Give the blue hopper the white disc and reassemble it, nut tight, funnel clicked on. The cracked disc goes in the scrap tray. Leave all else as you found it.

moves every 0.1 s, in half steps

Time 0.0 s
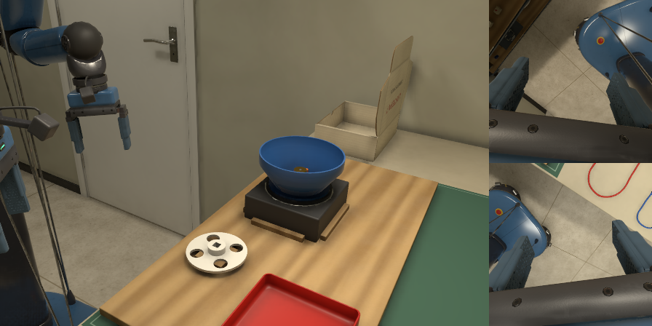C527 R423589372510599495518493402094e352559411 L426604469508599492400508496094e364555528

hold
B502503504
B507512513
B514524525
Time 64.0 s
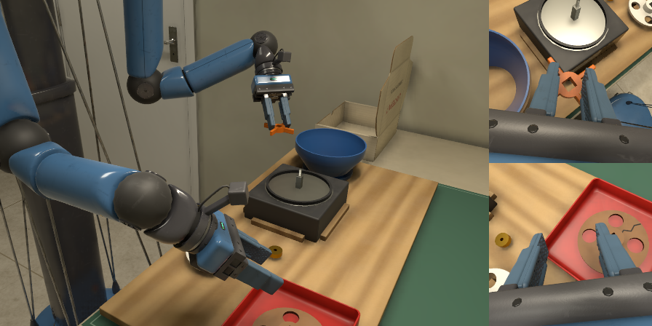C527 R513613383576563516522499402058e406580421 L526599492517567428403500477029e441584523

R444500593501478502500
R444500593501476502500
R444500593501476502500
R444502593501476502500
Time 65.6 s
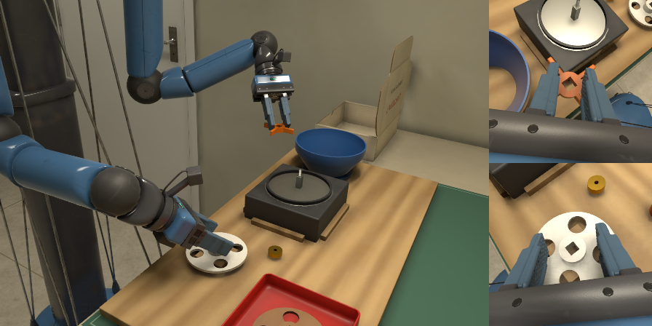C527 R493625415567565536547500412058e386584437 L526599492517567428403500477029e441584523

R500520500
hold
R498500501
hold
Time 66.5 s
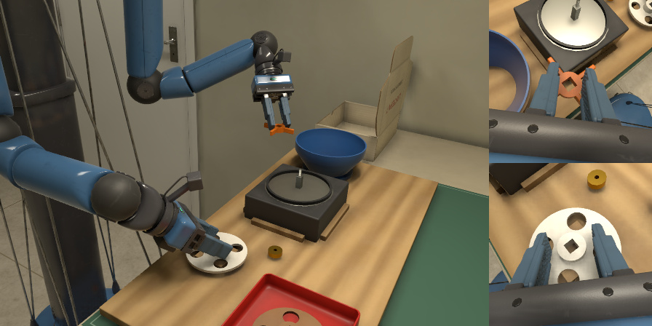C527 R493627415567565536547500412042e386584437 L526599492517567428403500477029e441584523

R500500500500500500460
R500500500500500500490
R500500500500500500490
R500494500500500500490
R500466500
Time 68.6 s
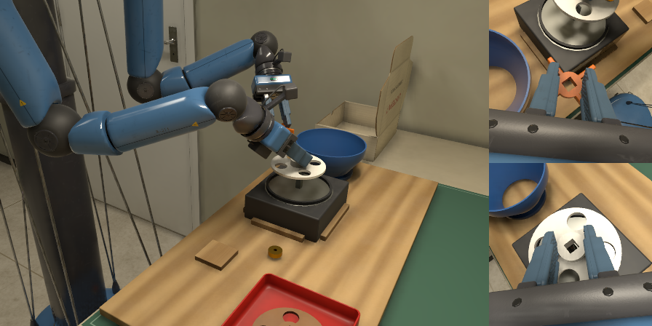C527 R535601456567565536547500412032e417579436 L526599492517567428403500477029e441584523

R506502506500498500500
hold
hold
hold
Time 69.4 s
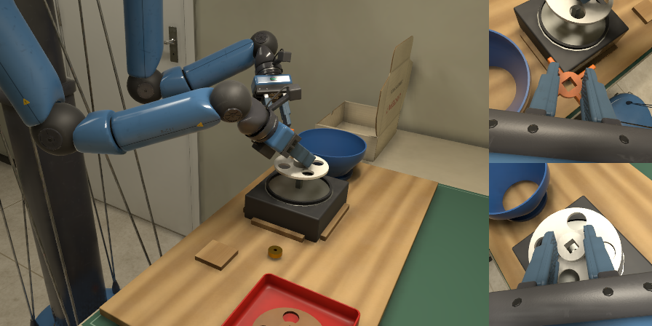C527 R536601456567565536548500412032e418578436 L526599492517567428403500477029e441584523

hold
hold
R498518501
R497536502
R498536501
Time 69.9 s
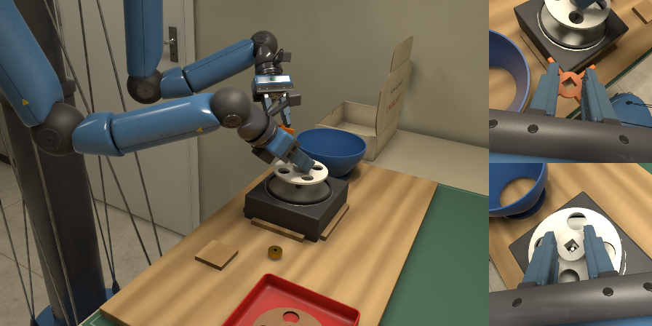C527 R536605456567565536548500412032e418578436 L526599492517567428403500477029e441584523

R499524498
R499512498
hold
hold
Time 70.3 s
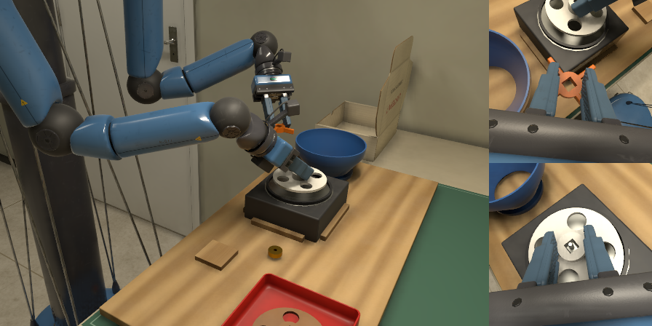C527 R536609456567565536548500412032e417579436 L526599492517567428403500477029e441584523

hold
hold
hold
R498496501
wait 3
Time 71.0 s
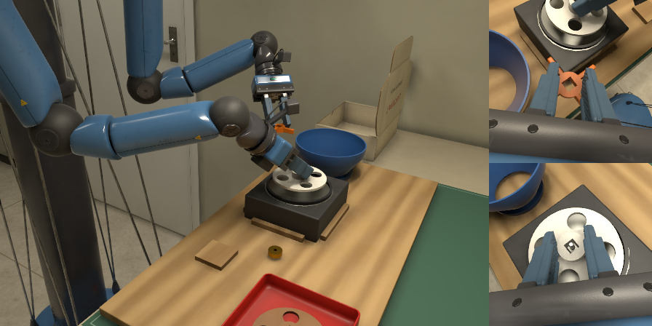C527 R536608456567565536548500412032e417579436 L526599492517567428403500477029e441584523

R500510500
R500522500
R500526500
R500524500
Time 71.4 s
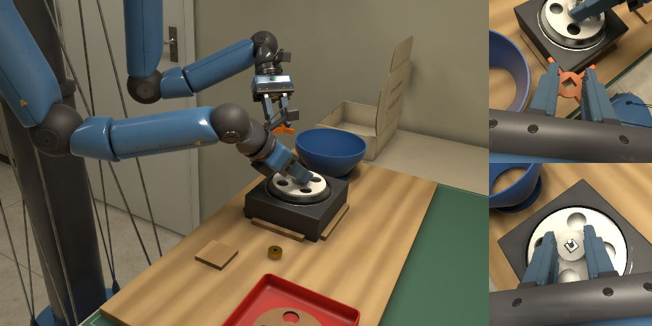C527 R536611457567565536548500412032e417579436 L526599492517567428403500477029e441584523

R500514500
hold
hold
R498500501500500500518
hold
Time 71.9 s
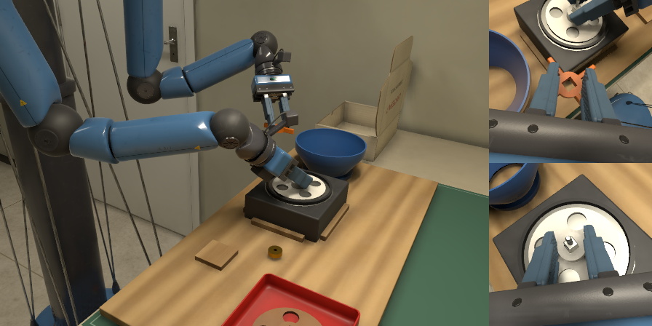C527 R536614457567565536548500412032e417579436 L526599492517567428403500477029e441584523

hold
hold
hold
hold
R500494500
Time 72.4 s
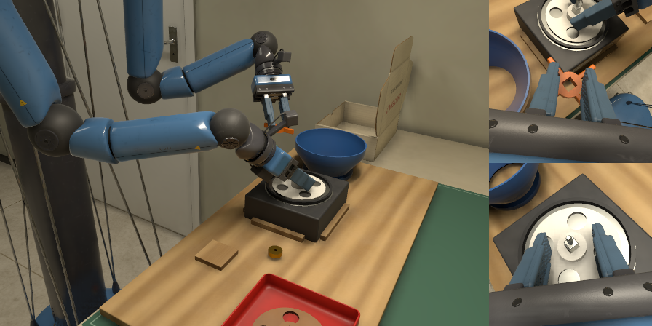C527 R536614457567565536548500412050e417579436 L526599492517567428403500477029e441584523

R500468500
R500440496
R493438485497492507500
R486452473492482514500 L500498496
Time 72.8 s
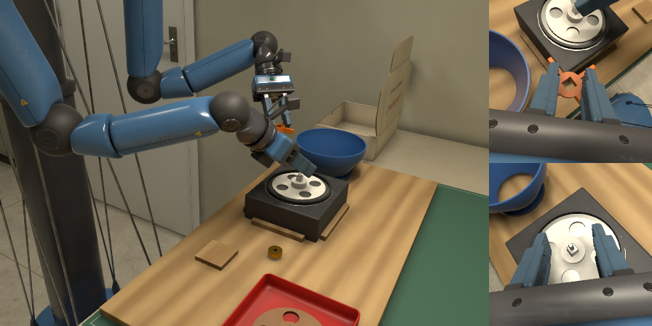C527 R536606456566565536548500413050e418578435 L526599492517567428403500477029e441584523

R484474465489474516500 L505500474
R484494458487472517500 L514502449
R483504457485472518500 L518504430
R481504458485472518500 L518504419
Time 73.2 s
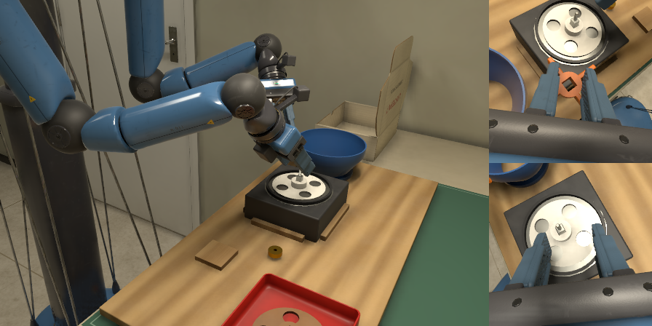C527 R532601447548577542566499425050e426575432 L528599482516567428403500478029e442584525

R479504459484472517500 L520504413
R480504456483474515500 L521502415
R480502456482474516500 L520502418
R482500455481472514500 L519504420
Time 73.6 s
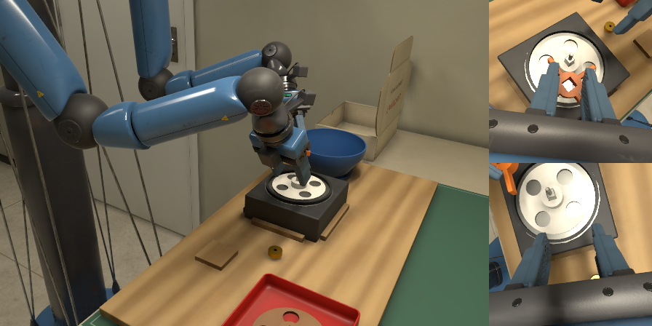C527 R527602437529587539580500440050e434570428 L532600463516567428403500478029e449584524

R482502455481472511500 L515510437
R482506455481474511500 L509514457
R484508458480474510500 L505510478
R483512461480472510500 L501502495
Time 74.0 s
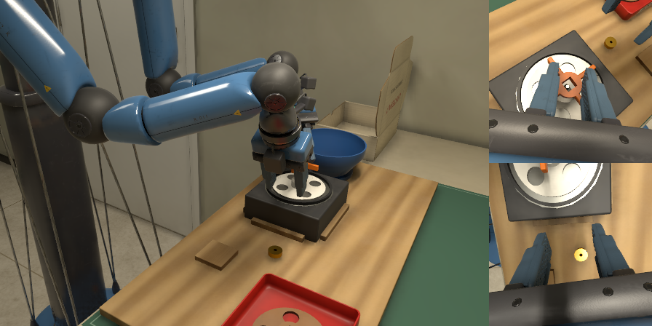C527 R524603428516593532590500456050e439567425 L535603453516567428403500478029e453584523

R484516463479472508500
R486522466478472506500
R490530469478472506500
R491538473479472504500
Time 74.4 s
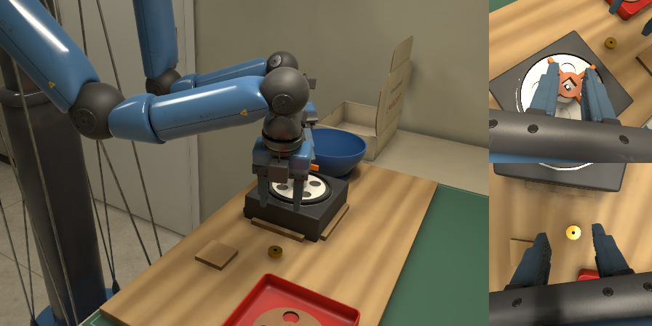C527 R521607420505598519597500477050e441565425 L535603453517567428403500477029e453584523

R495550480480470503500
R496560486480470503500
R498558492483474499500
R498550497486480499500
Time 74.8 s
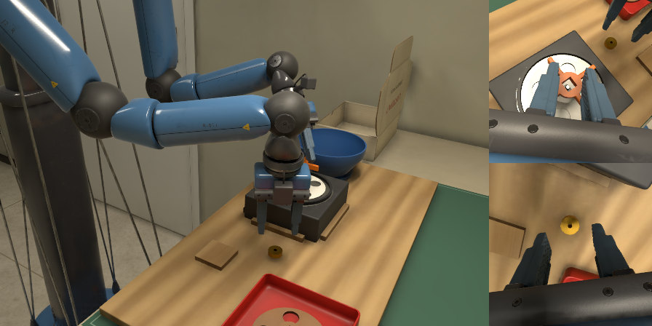C527 R520621416500600504600500501050e441566427 L535603453517567428403500477029e453584523

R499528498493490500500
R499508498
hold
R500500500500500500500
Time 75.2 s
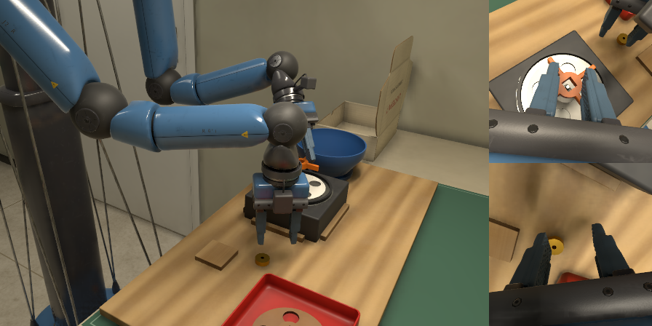C527 R519624416500600500600500506050e440566428 L535603453517567428403500477029e453584523

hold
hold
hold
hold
